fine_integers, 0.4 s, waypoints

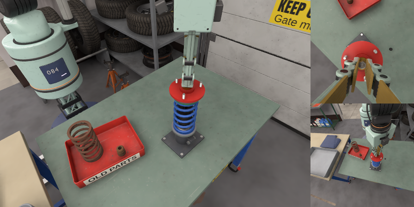R 860 237 326, 0 0 -100, -65 76 0, 16. Camera 1141 -109 665, -56 43 -71, 66 75 -6
86026,23669,32563,10801,-29471,10,1585

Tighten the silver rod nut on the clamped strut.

86011,23677,32578,660,-31380,-3,816
